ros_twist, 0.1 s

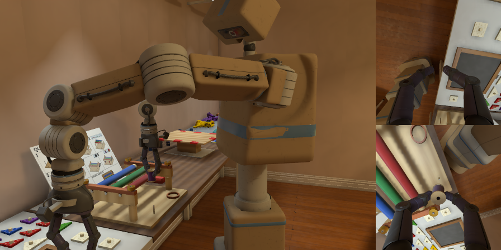R 358 -72 180, 0 0 -100, -63 78 0, 20, tips 0 -18 145, 0 18 146. L 473 427 183, 0 0 -100, 98 -22 0, 18, tips 0 17 146, 0 -17 147. Base. Camera 254 1005 548, -3 -98 -18, -100 4 -3

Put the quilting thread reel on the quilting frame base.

right_twist: {linear: {x: -0.001, y: 0.008, z: -0.180}, angular: {x: -0.01, y: 0.01, z: -0.30}}
right_gripper: {position: 0.005}
right_thumb: {thumb_x: 0.000, thumb_y: 0.000, thumb_z: 0.000}
right_index: {index_x: 0.000, index_y: 0.000, index_z: 0.000}
left_twist: {linear: {x: 0.000, y: 0.000, z: 0.000}, angular: {x: 0.00, y: 0.00, z: 0.00}}
left_gripper: {position: 0.018}
left_thumb: {thumb_x: 0.000, thumb_y: 0.000, thumb_z: 0.000}
left_index: {index_x: 0.000, index_y: 0.000, index_z: 0.000}
cmd_vel: {linear: {x: 0.000, y: 0.000}, angular: {z: 0.00}}
